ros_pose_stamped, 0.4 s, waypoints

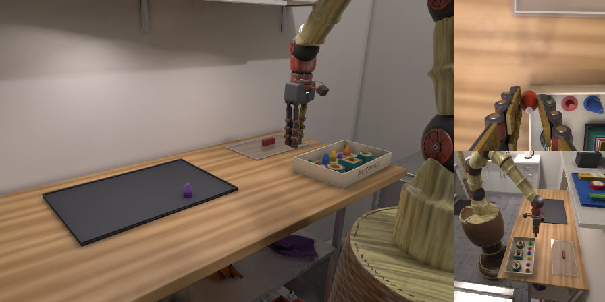R 419 -435 109, 1 1 -100, -34 -94 -2, 22. Base. Camera 136 634 446, 41 -85 -33, -90 -45 2
pose: {position: {x: 0.4187, y: -0.4352, z: 0.1085}, orientation: {x: -0.985, y: 0.174, z: -0.002, w: 0.008}}
gripper: {position: 0.0222}
base: {forward: 0.0000, left: 0.0000, turn_left: 0.000}

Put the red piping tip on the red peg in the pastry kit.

pose: {position: {x: 0.3514, y: -0.4950, z: 0.0842}, orientation: {x: -0.985, y: 0.174, z: 0.000, w: 0.003}}
gripper: {position: 0.0126}
base: {forward: 0.0000, left: -0.0002, turn_left: 0.000}
